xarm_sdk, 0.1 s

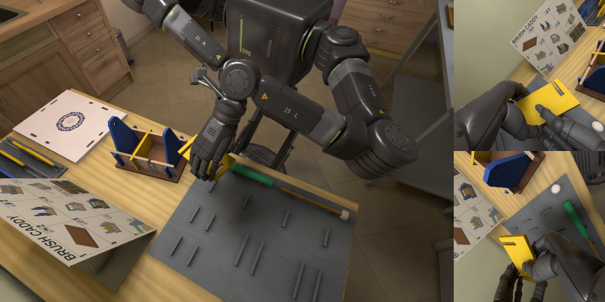R 435 125 250, 89 46 -4, -2 -4 -100, 2, tips 16 37 123, 21 56 126, 4 53 125, -13 50 122, -28 51 109. L 447 149 258, -10 -2 -99, -99 1 10, 69, tips 16 -7 125, 21 -90 125, 4 -91 126, -12 -91 122, -28 -90 109. Base. Camera 637 382 720, -42 -39 -82, -67 74 -1
right.set_servo_cartesian([435.1, 124.9, 249.5, -92.2, -1.5, -62.8])
right.set_gripper_position(21)
right.move_thumb(16.0, 37.3, 123.2)
right.move_index(20.5, 56.0, 125.6)
right.move_middle(4.4, 53.3, 124.9)
right.move_ring(-12.9, 49.6, 121.5)
right.move_little(-27.9, 51.3, 109.1)
left.set_servo_cartesian([447.0, 148.8, 257.6, 174.1, -1.1, -90.7])
left.set_gripper_position(608)
left.move_thumb(15.7, -7.2, 124.7)
left.move_index(20.7, -90.4, 125.2)
left.move_middle(3.8, -91.2, 125.7)
left.move_ring(-12.3, -90.9, 121.7)
left.move_little(-27.8, -89.6, 109.1)
base.move(0.0, 0.0, 0.0)

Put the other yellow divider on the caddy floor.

right.set_servo_cartesian([435.0, 124.7, 249.7, -92.1, -1.5, -62.8])
right.set_gripper_position(0)
right.move_thumb(20.5, 74.6, 101.6)
right.move_index(19.4, 31.6, 113.9)
right.move_middle(4.9, 42.2, 119.0)
right.move_ring(-11.5, 43.6, 118.6)
right.move_little(-27.7, 51.6, 109.0)
left.set_servo_cartesian([447.0, 148.9, 257.6, 174.1, -1.1, -90.7])
left.set_gripper_position(477)
left.move_thumb(14.8, -31.2, 121.2)
left.move_index(20.7, -74.9, 124.7)
left.move_middle(3.8, -86.8, 125.7)
left.move_ring(-11.8, -86.9, 121.7)
left.move_little(-26.8, -89.6, 109.1)
base.move(0.1, 0.0, 0.0)
